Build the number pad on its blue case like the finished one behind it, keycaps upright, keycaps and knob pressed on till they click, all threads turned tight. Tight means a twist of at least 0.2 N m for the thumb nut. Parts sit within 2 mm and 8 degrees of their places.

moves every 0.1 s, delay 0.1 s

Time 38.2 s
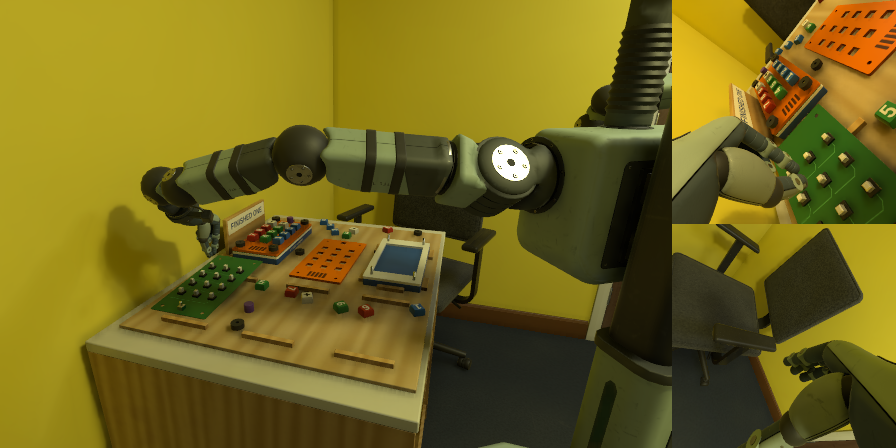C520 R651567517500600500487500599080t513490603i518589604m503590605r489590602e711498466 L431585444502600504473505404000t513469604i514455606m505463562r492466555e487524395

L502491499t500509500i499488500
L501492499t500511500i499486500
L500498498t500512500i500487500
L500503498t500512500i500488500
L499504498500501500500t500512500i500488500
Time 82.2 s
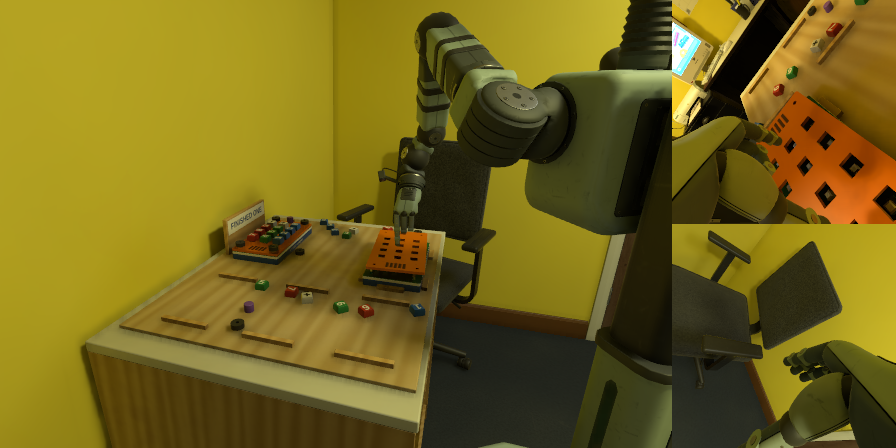C520 R651547517500600500487500599080t513490603i518589604m503590605r489590602e711477466 L539586469500600500531500595053t512505604i513413604m506464562r492466555e550476460

L502492509499501500500t500497501i500504501
L501494505t500495501i500506501m500500499r500500499
Lt501500500i500502500m499500500r500501500
Lt500501500
Lm500500501r500500501
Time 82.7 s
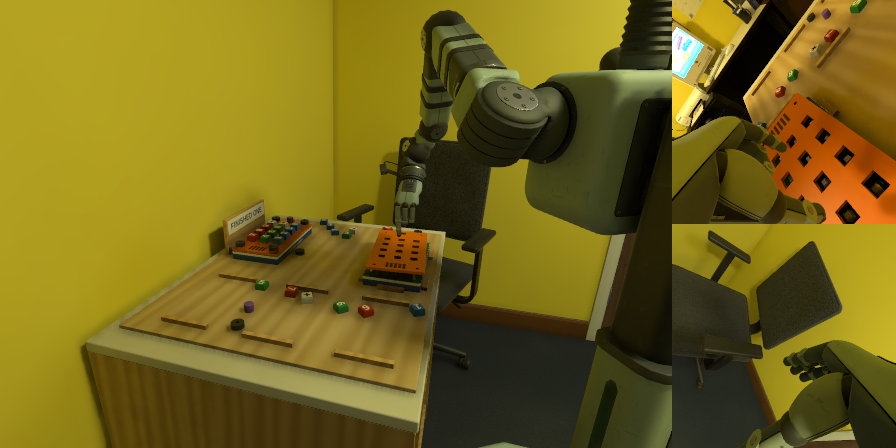C520 R651547517499600500487500599080t513490603i518589604m503590605r489590602e711477466 L540582473500600499531501595041t513497605i513424606m505464562r492466555e553476460

L499502499
L499509499500498500500
L499516498500497500500
L499519498500496500500
L499518499501496500500
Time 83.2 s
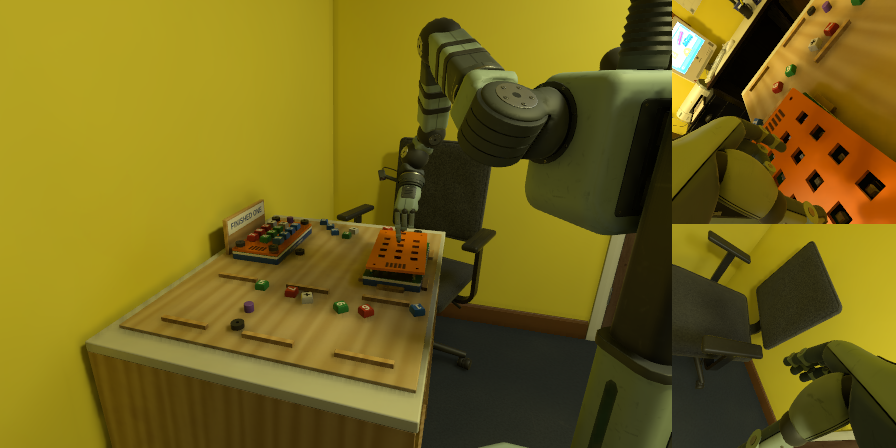C520 R651547517499600500487500599080t513490603i518589604m503590605r489590602e711477466 L540587473500600498529501596043t512499605i513423605m505464563r492466556e552479461

L499516499
L499513498500498500500
L500507498
hold
hold
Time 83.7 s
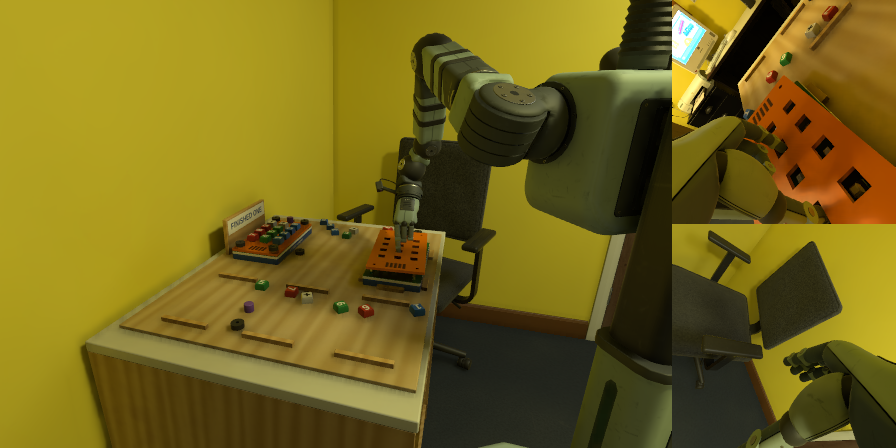C520 R651547517499600500487500599080t513490603i518589604m503590605r489590602e711477466 L540594473500600499524501597043t513499605i513423605m505464563r492466556e550485464

hold
L499500499t500499500i500503500
Lt500497500i500505500
Li500505500
Lt500497500i500505500
Lt500502500i500505500
Lt500498500i500504500
Lt501490500i501509500m500500498r500500498
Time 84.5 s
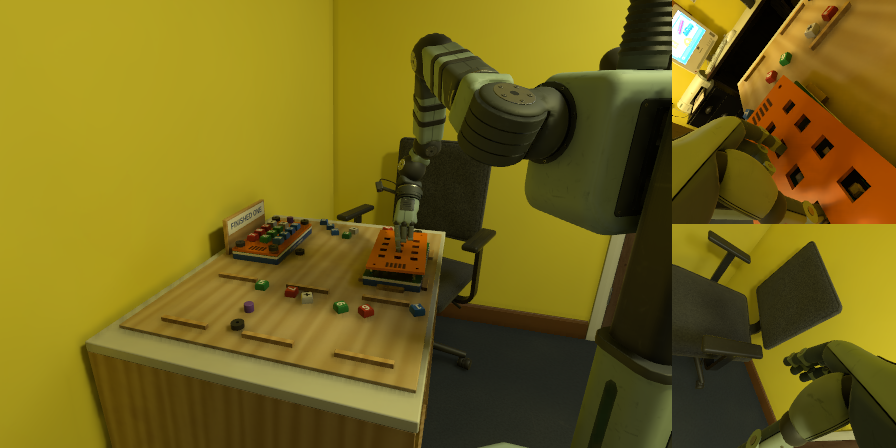C520 R651547517499600500487500599080t513490603i518589604m503590605r489590602e711477466 L540594472500600499525501597039t512498605i513429605m505464563r492466556e550485464

Lt501482500i501515499m500500497
Lt501482499i501516498r500500497
Lt501481499i501517498m500500497
Lm500500497r500500498
L500499499r500500498
L500497499m500500497r500500498
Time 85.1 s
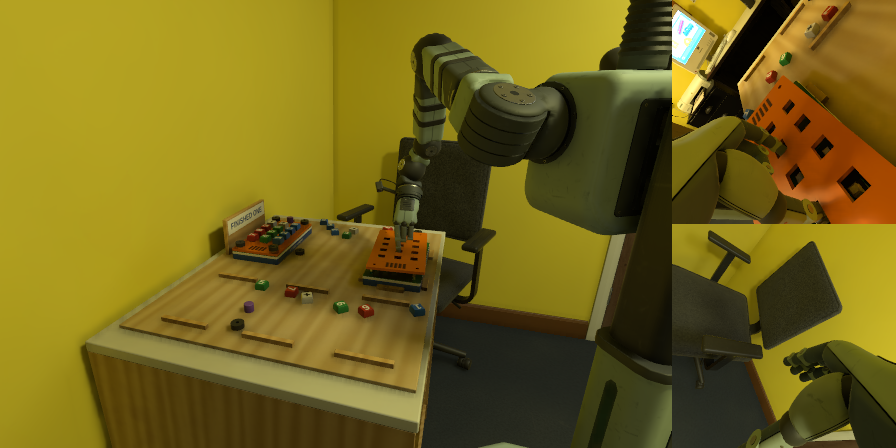C520 R651547517499600500487500599080t513490603i518589604m503590605r489590602e711477466 L540594473500600499525501597036t513496605i513430605m505464558r492466552e550485464

L500495499500501500500
L501495498500504500500m500500497r500500498
L501497497500506500500
L501498497
Lt500482499m500499499r500499498
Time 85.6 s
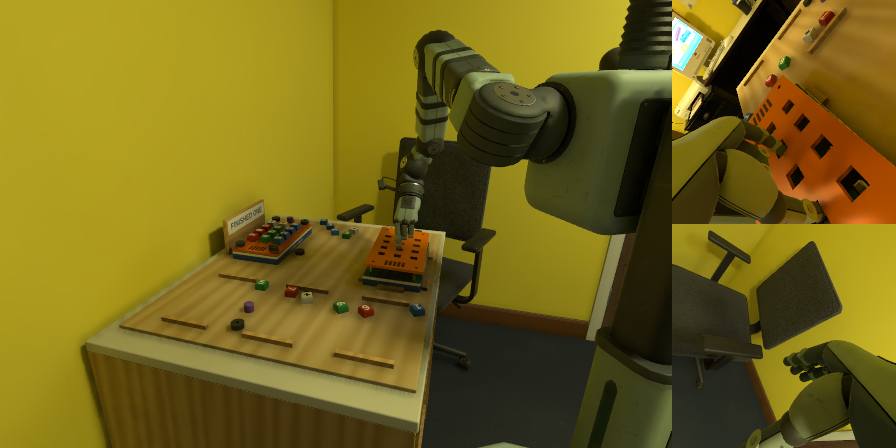C520 R651547517500600500487500599080t513490603i518589604m503590605r489590602e711477466 L540593472500600499529501596036t513496605i513430605m505464554r492466550e551484463

hold
L499499499
hold
L499498498499501498500r500499499
L499498498499502497500
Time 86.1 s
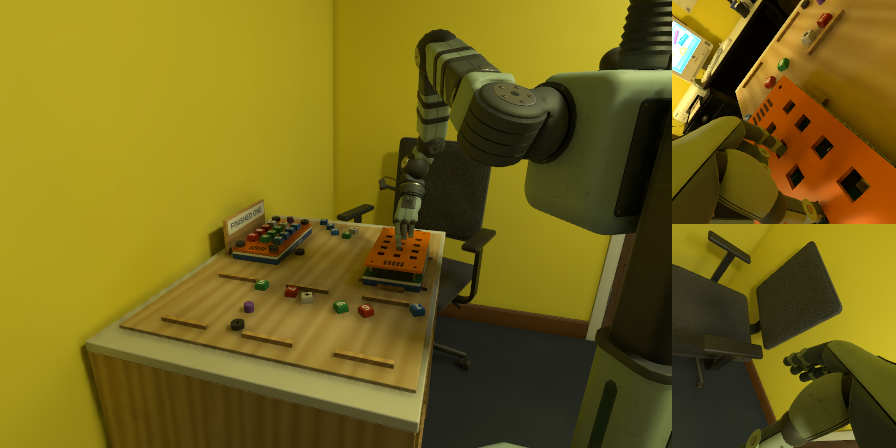C520 R651547517500600500487500599080t513490603i518589604m503590605r489590602e711477466 L540592472500600499530501595037t512496605i513430605m505463553r492465548e551484463

L498501498499501497500
L499503498
L499504499
L500505499
L500505499
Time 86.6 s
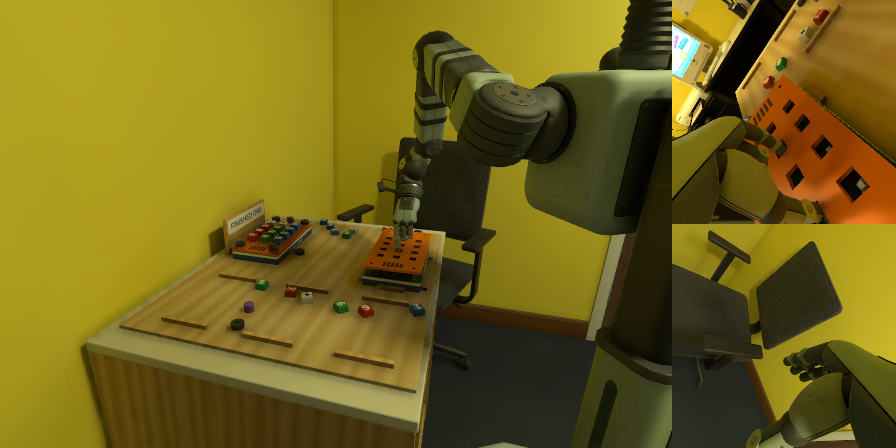C520 R651547517500600500487500599080t513490603i518589604m503590605r489590602e711477466 L540594472504600497531502595037t512496605i513430605m505463553r492464547e550484464

L500499499
hold
hold
hold
hold
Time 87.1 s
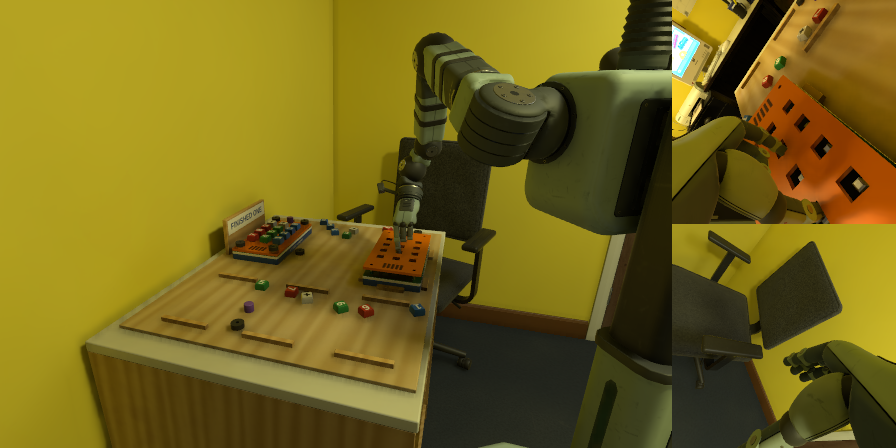C520 R651547517500600500487500599080t513490603i518589604m503590605r489590602e711477466 L540594472503600497531502595037t512496605i513430605m505463553r492464547e550485464

hold
Lt501483499
Lt501492500i501508500
Lt500501500i500499500
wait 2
Lt500501500i500498500m500500501r500500501
Lt500503500i500494500m500501504r500501504
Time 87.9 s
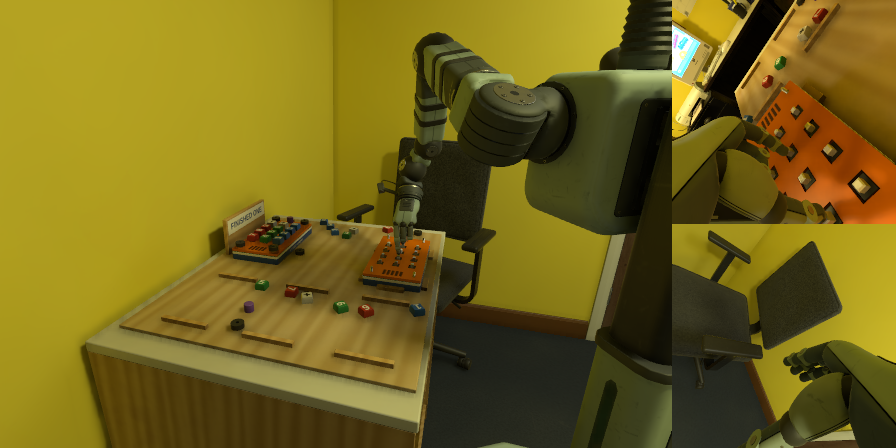C520 R651547517499600500487500599080t513490603i518589604m503590605r489590602e711477466 L540594472503600497531502595039t512497605i513429605m505463553r492464547e550485464

Lm500500505r500502505
Lt500501500m500500505r500502505
Lt500499500m500500505r500501505
L499498499
L499495499m500500503
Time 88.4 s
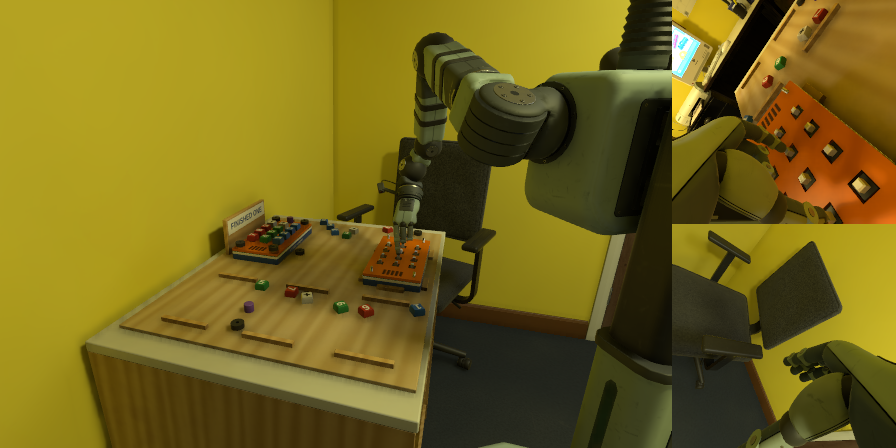C520 R651547517499600500487500599080t513490603i518589604m503590605r489590602e711477466 L540594472503600497532502595044t512499605i513423605m505463560r492467553e550485464

L500492499
L500488499
L500487498
L500491498
hold
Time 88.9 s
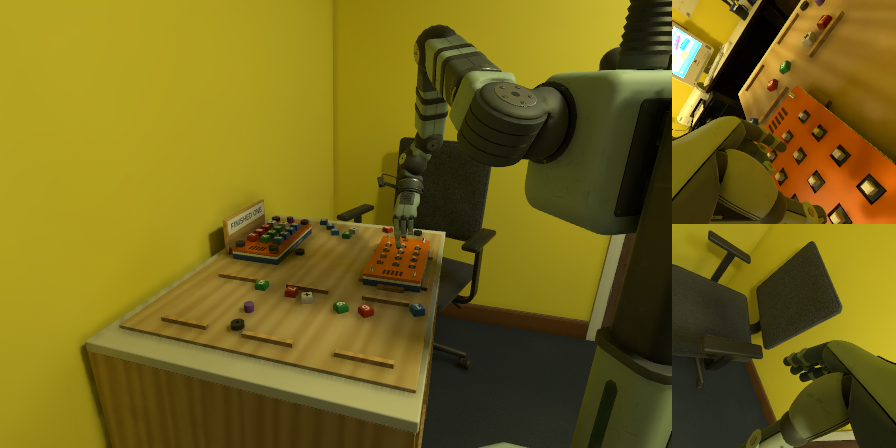C520 R651547517499600500487500599080t513490603i518589604m503590605r489590602e711477466 L540589472503600497531502595043t512499605i513423605m505463562r492466555e551481462

hold
hold
L499491499t500502500i500498500
L497484497
L486489488
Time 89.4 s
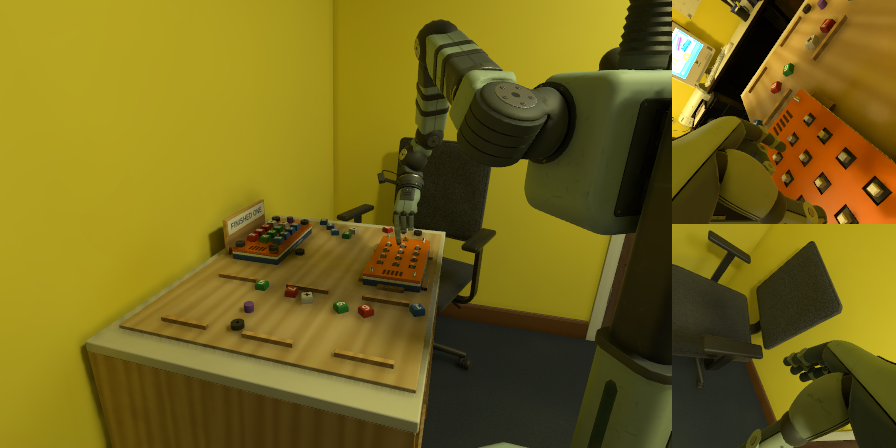C520 R651547518500600500487500599080t513490603i518589604m503590605r489590602e711477466 L540586472503600497532502595044t512500605i513422605m505463562r492466555e551480461

L472498478500499500500
L460504470500497501500
L453506464501496501500
L451506461501496500500
L451505461501496500500
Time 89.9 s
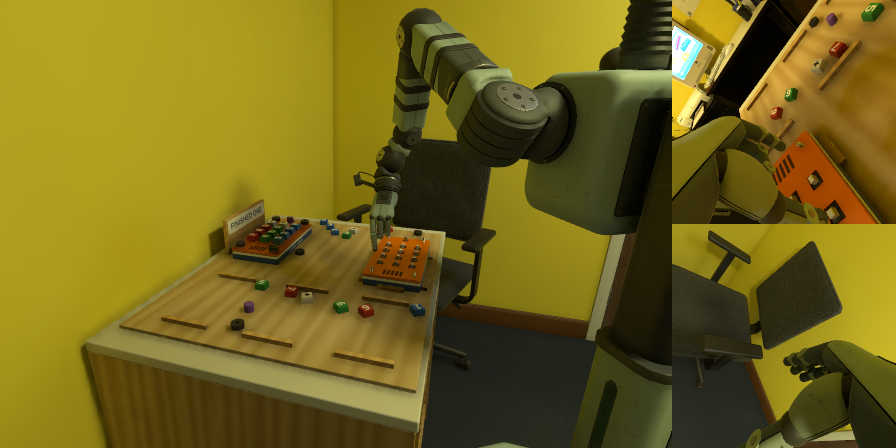C520 R651547518499600500487500599080t513490603i518589604m503590605r489590602e711477466 L522586457503600498527501596046t512501605i513421605m505463562r492466555e541475456

L451505461500496501500
L450505461500495502500
L450505461500495502500
L450505461501495501500
L450505461501495501500
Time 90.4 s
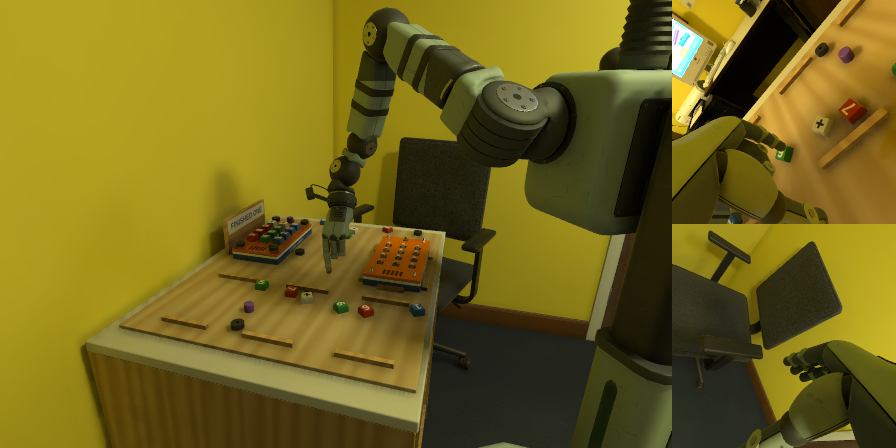C520 R651547517499600500487500599080t513490603i518589604m503590605r489590602e711477466 L495589436502600499519501598046t512501605i513421605m505463562r492466555e524477449

L451505461500495501500e475511486
L452504461500496501500e477513487
L451504461500496502500
L451504461501496502500
L453504463501497501500
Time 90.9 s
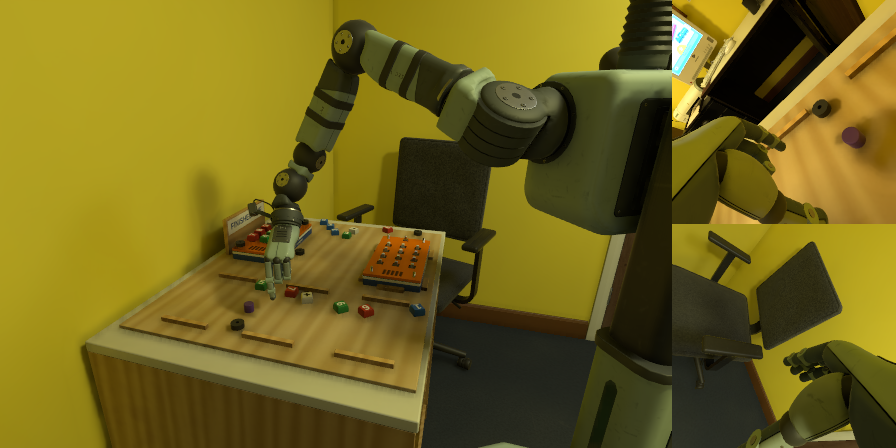C520 R651547517500600500487500599080t513490603i518589604m503590605r489590602e711477466 L469592415501600499510500600046t512501605i513421605m505463562r492466555e509483439

L460504467500497501500
L468503473
L482501485
hold
hold
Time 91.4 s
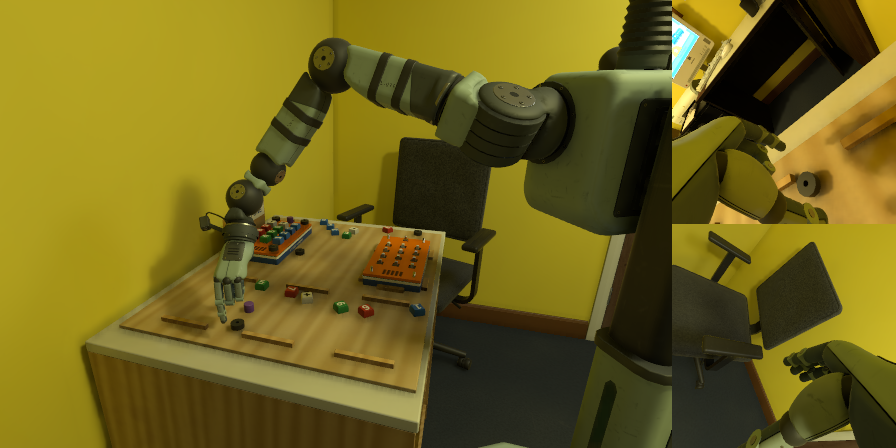C520 R651547517500600500487500599080t513490603i518589604m503590605r489590602e711477466 L452594402500600500506500600046t512501605i513421605m505463562r492466555e499491431

hold
hold
hold
L502499500
hold
L502499500
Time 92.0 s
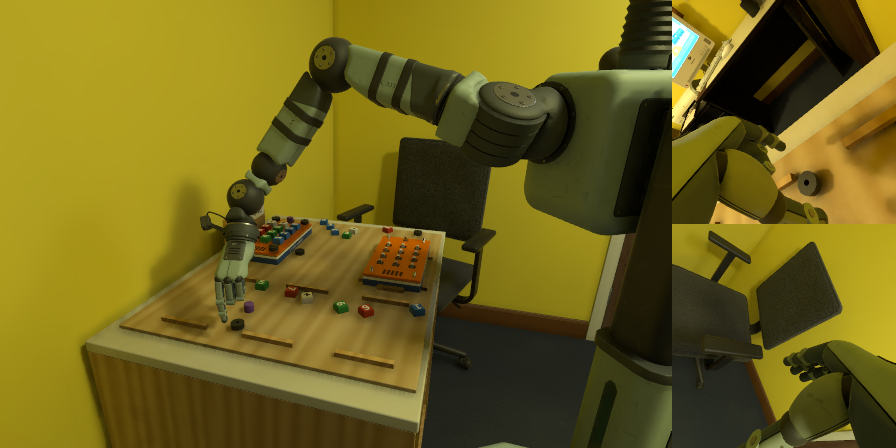C520 R651547517500600500487500599080t513490603i518589604m503590605r489590602e711477466 L452594402500600500506500600046t512501605i513421605m505463562r492466555e499491431

hold
hold
L502501499i500501500
L504503498t500496500i500505500
L504505497t500493500i500508500
L503505497t500490500i500510500
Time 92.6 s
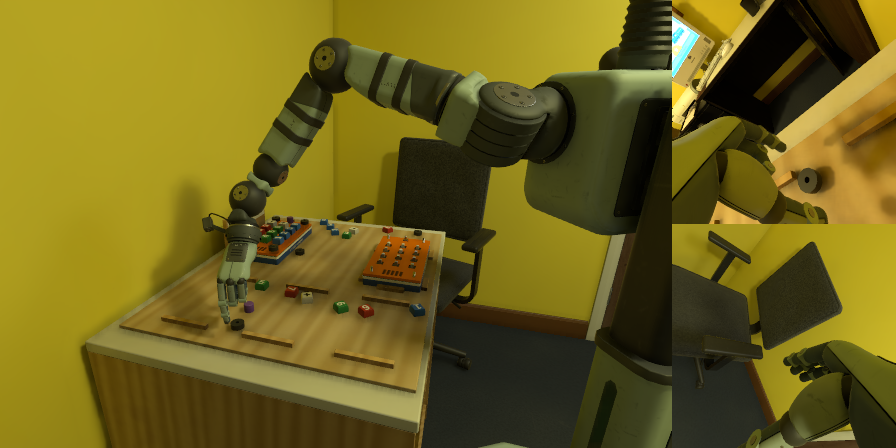C520 R651547517500600500487500599080t513490603i518589604m503590605r489590602e711477466 L453595402500600500506500600042t512499605i513424605m505463562r492466555e499491431

L503505498t500490500i500510500
L503505499t500491500i500504500
L502504499500499500500t500493500i500505500
L501504499t500502500
L501504499t501497499i501510499m500500498r500500499
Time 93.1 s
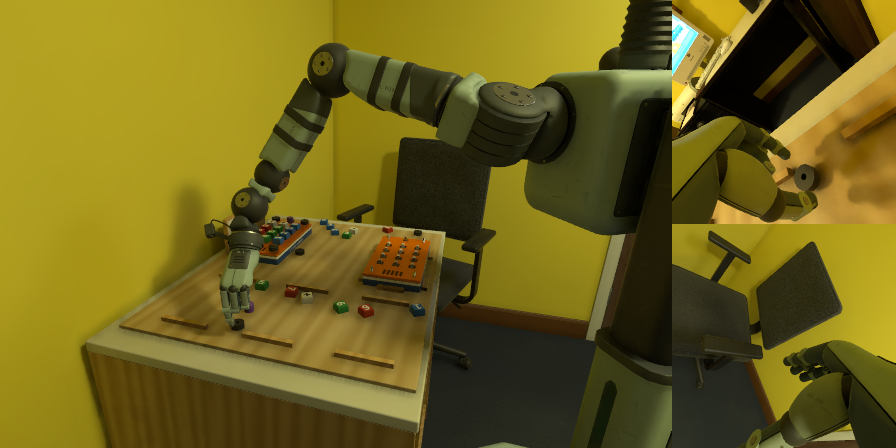C520 R651547517500600500487500599080t513490603i518589604m503590605r489590602e711477466 L454598402500600500505500600024t512486605i513435606m505463562r492466555e499493431

L501504499t500499500i500502500m500501500r500500501
L501504499t500497500i500503500m500501500
L501504499i499497500m500500501r500500501
L501503499
L501503499i500498500
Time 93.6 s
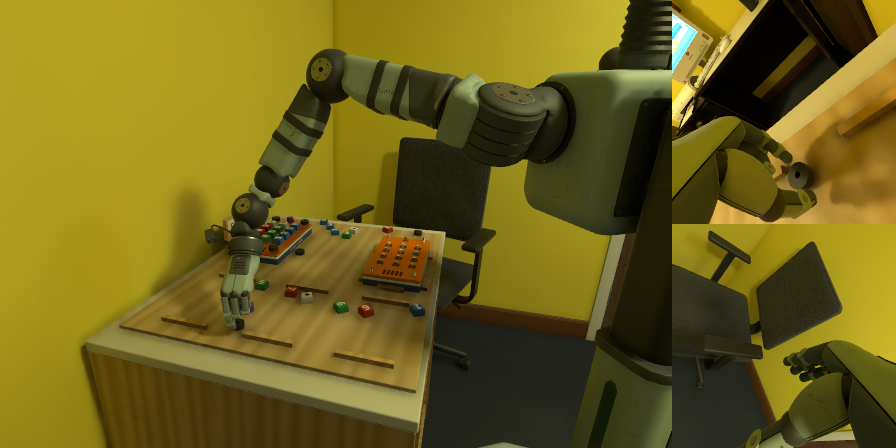C520 R651547517500600500487500599080t513490603i518589604m503590605r489590602e711477466 L454601401500600500505500600020t512484605i513439605m505464562r492466556e498495431

L501503500
L501503500
hold
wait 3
Lt500497500i500502500
Lt500494500i500505500
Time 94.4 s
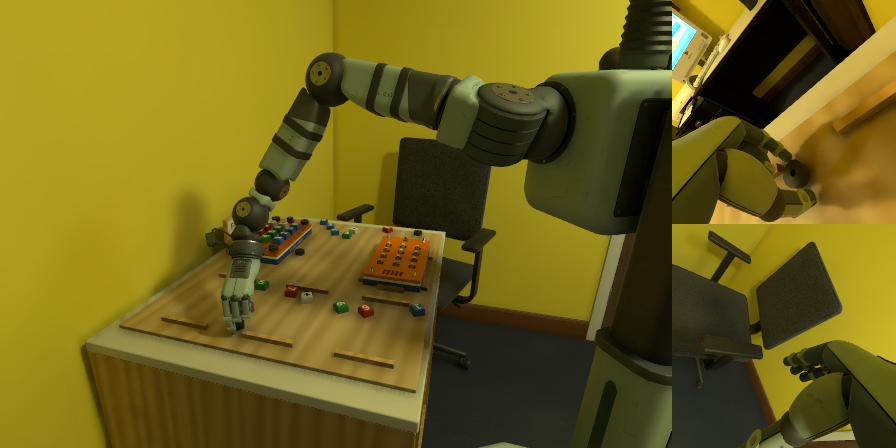C520 R651547517500600500487500599080t513490603i518589604m503590605r489590602e711477466 L454602401500600500505500600021t512484605i513438605m505464562r492466556e498497431

Lt500494500
Lt500495500i500505500
Lt500495500i500505500
Lt500499500i500501500
Lt501494498i501506498m500500499r500500499
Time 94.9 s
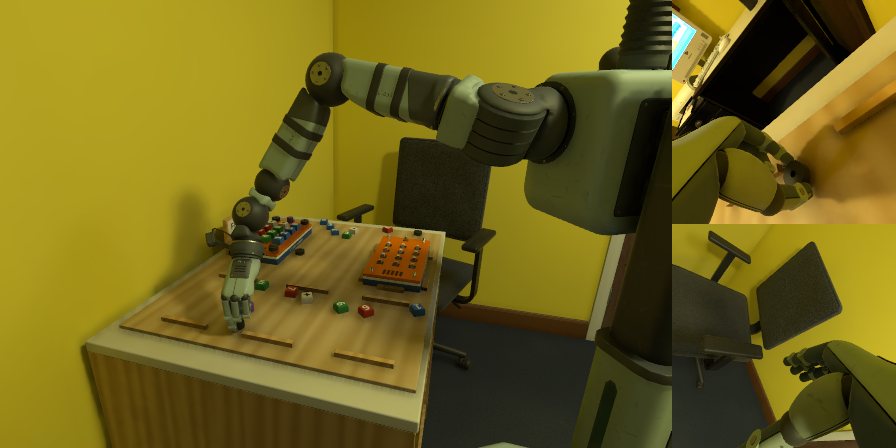C520 R651547517500600500487500599080t513490603i518589604m503590605r489590602e711477466 L454602401500600500505500600012t512478605i513443606m505464562r492466556e498497431

Lt501489497i501511497m500500497r500500497
Lt502485496i502514496
L502498501500499500500t501486496m500500497r500500497
L510491509t501485496i502514496m500500497r500500498
L520485521t501490498i501509498r500500498
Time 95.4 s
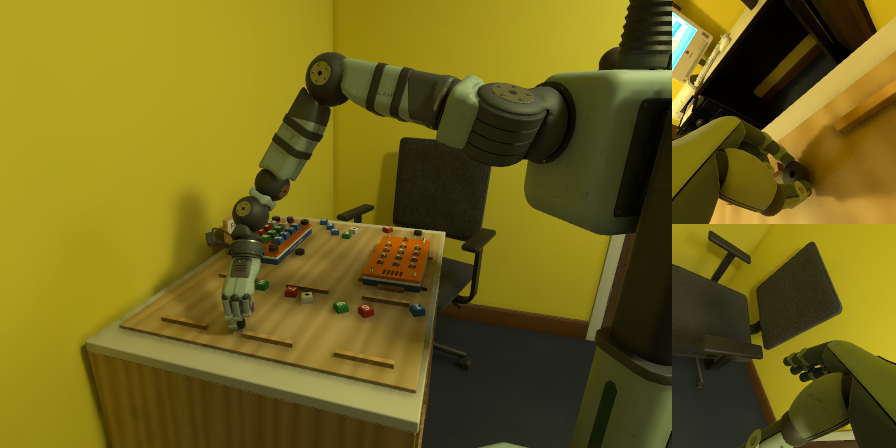C520 R651547517500600500487500599080t513490603i518589604m503590605r489590602e711477466 L455602402500600500505500600010t513476604i513444605m505463559r492466552e498497431

L531486533t500494499i500506499m500500497r500500498
L539490542r500500498
L542493546m500500498r500499498
L542494546500500499500t501494498m500499499
L542495546
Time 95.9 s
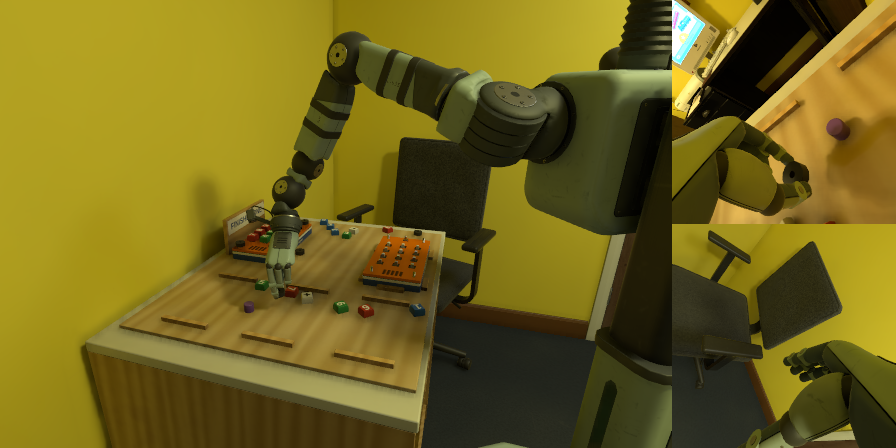C520 R651547517500600500487500599080t513490603i518589604m503590605r489590602e711477466 L473596423499600500505501600011t512477605i513444606m506463555r492466549e507488440

L543495546e526494522
L543495546e527496521
L542494546e526498519
L542494547e526500518
L542494547e527502518
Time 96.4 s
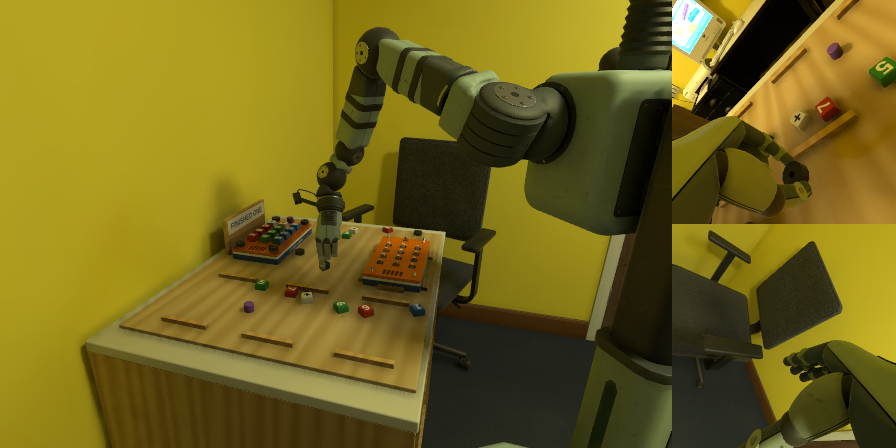C520 R651547517500600500487500599080t513490603i518589604m503590605r489590602e711477466 L495593449500600499505501600011t513477604i513444606m506462555r492465549e520484451

L542495546501500499500
L542494546
L542494546
L541494546
L541495545500501500500
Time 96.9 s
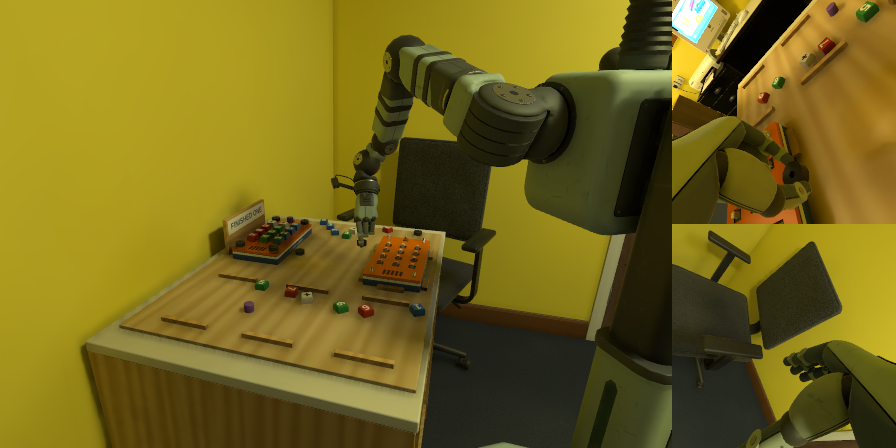C520 R651547517500600500487500599080t513490603i518589604m503590605r489590602e711477466 L518591475500600500505500600011t513477604i513444606m506462555r492465549e535486460

L540495543
L535495538
L527495530
L515497516
L504499504
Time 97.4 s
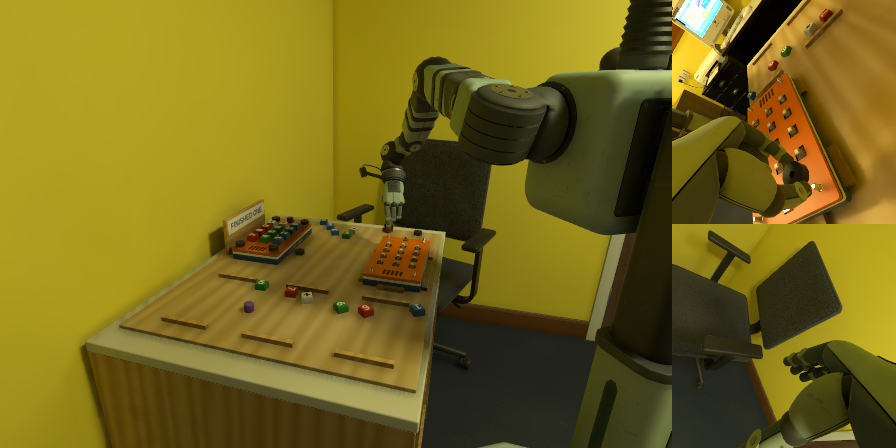C520 R651547518499600500487500599080t513490603i518589604m503590605r489590602e711477466 L536589496500600500506500600011t513477604i513444606m506462555r492465549e552496468

hold
hold
hold
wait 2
L498500498
Lt499494499i501507498r500499500
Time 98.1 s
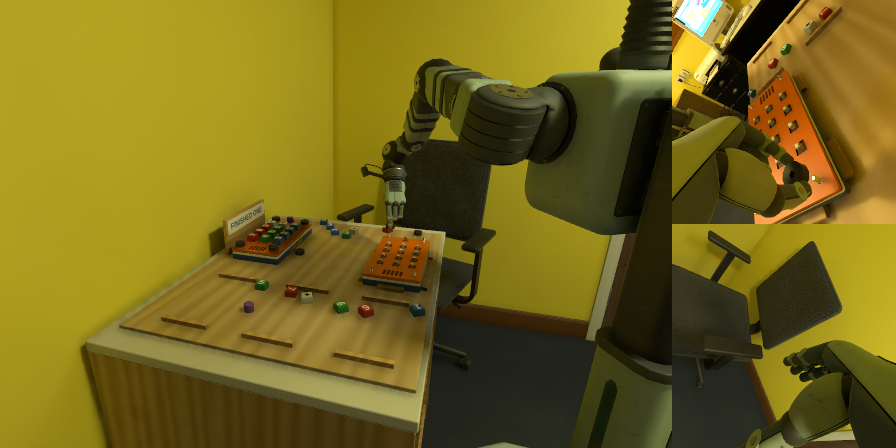C520 R651547517499600500487500599080t513490603i518589604m503590605r489590602e711477466 L536589496500600500506500600011t513477604i513444606m506462555r492465549e553497468

hold
L499499498
hold
L499500499
L499503499500500501500
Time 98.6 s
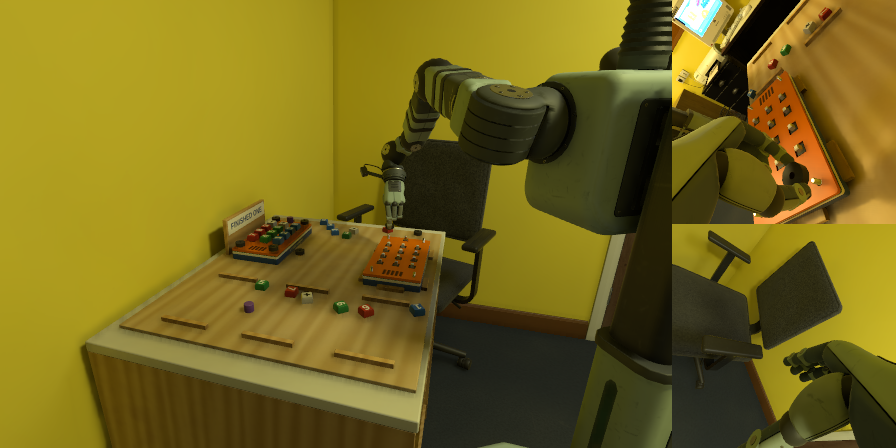C520 R651547517499600500487500599080t513490603i518589604m503590605r489590602e711477466 L536589496500600500506500600012t511478604i513444605m506462555r492465549e553497468

L499505499t502493499
L499505500499500502500
L499504500
L499503499
L499503498
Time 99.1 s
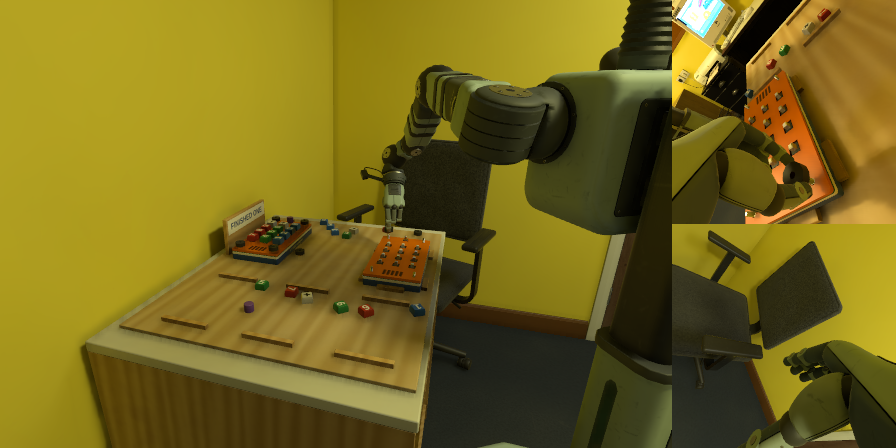C520 R651547518499600500487500599080t513490603i518589604m503590605r489590602e711477466 L535591497498600499506501600011t513478605i513444605m506462555r492464549e554500469

L499504498
L500505498
L500505499
L500505499
L499504498
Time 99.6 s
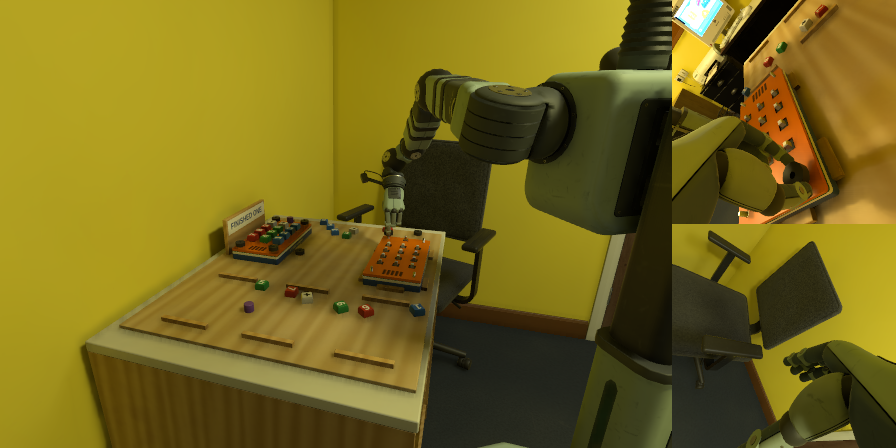C520 R651547517499600500487500599080t513490603i518589604m503590605r489590602e711477466 L535594496498600499506501600011t513478605i513444605m506462555r492464549e554502469

L499502498
hold
hold
L500501499500516500500
L500501499500532500500
L501500499500538500500t500491498i501507499
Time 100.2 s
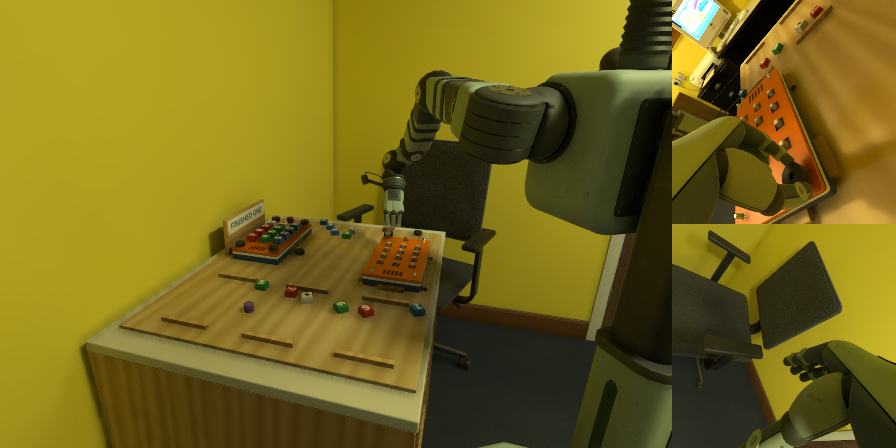C520 R651547517500600500487500599080t513490603i518589604m503590605r489590602e711477466 L535595497498600499515501599011t513478605i513445605m506462555r492464549e556502469

L501500499501538500500t499490497i501508498m500500499r500500499
L501501499501539500500t498489497i501510498m500500498
L501501499500539500500t499488496i502512496r500499498e522488495
L501501498500539501500t498487496i502513496e511488495
L501501498501536501500i502514496e500489497
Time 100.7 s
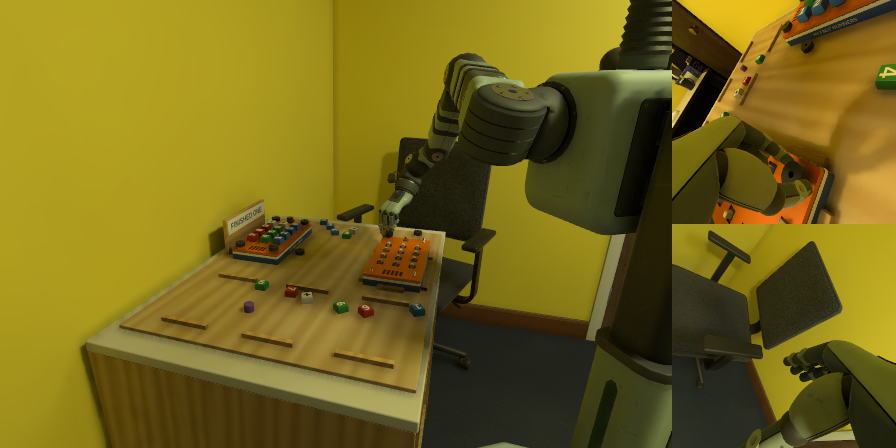C520 R651547517499600500487500599080t513490603i518589604m503590605r489590602e711477466 L535595497498600501576500565010t514476604i513445605m506462553r492464548e569493467

L501500498500522500500
L501500498500508500500
Lt498487496
hold
L502501498t499490497i502510497
